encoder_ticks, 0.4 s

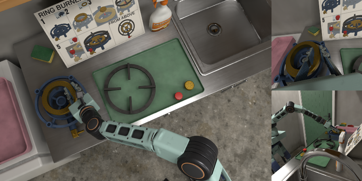R joints 1 55 37 79 69 -31 96, 810 247 1009, 82 10 -56, 12 -99 0, 24. Torso joints 370. Base. Camera 467 139 1983, 18 -12 -98, -55 -84 0
2055,2675,2473,2943,2833,1697,3142,24,370,0,0,2048

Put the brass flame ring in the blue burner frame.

2065,2678,2481,2969,2796,1702,3198,9,370,0,0,2048
